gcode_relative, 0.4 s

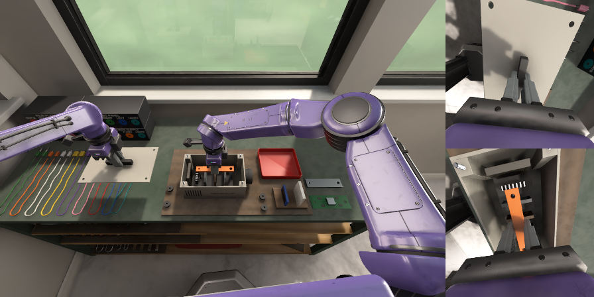R 515 -17 120, 1 0 -100, 100 -10 1, 21. L 537 319 180, 0 0 -100, 100 -9 0, 13. Base. Head -6 52. Camera 126 -7 727, 62 -6 -78, -10 -100 0

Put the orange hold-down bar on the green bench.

T1 G91 G1 X1.7 Y-66.1 Z29.7 A0.0 B0.0 C0.0 S15.1
T2 G91 G1 X0.0 Y0.0 Z0.0 A0.0 B0.0 C0.0 S7.4
